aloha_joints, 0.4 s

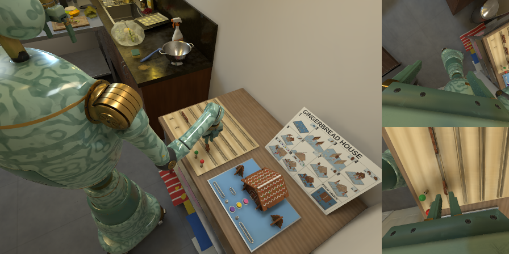R joints 5 16 28 97 65 -138 -19, 320 -470 110, -1 0 -100, 71 -71 0, 18. L joints 136 51 -110 117 158 -112 99, 346 223 520, 0 0 -100, 0 -100 0, 110. Torso joints 533. Base. Camera -287 -529 942, 62 16 -77, 29 -96 3
[2.380, 0.882, -1.926, 2.042, 2.764, -1.960, 1.722, 1.00, 0.079, 0.273, 0.497, 1.698, 1.131, -2.407, -0.327, 0.16, 0.533, 0.000, 0.000, 0.000]

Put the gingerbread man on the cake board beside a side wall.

[2.380, 0.882, -1.926, 2.041, 2.764, -1.960, 1.722, 1.00, 0.068, 0.279, 0.490, 1.690, 1.118, -2.367, -0.351, 0.16, 0.533, 0.000, 0.000, 0.000]
